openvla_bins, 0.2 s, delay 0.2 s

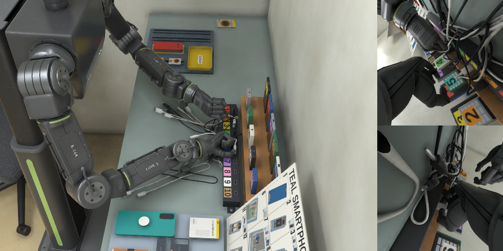R 151 83 1427, 92 38 10, 23 -74 63, 0, tips 9 35 89, 14 55 92, 5 38 53, -8 36 47, -18 35 43. L 130 -56 1472, 98 1 19, -12 -70 70, 12, tips 14 -22 91, 14 -57 91, 6 -36 62, -8 -34 56, -18 -33 50. Base. Camera 1109, 0 -71 -71

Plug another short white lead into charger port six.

128 126 128 128 128 128 0 125 117 141 124 139 141 128 128 131 128 128 130 128 128 129 128 128 128 128 128 128 40 128 128 128 128 128 128 128 128 128 128 128 128 128 128 128 128 128 128
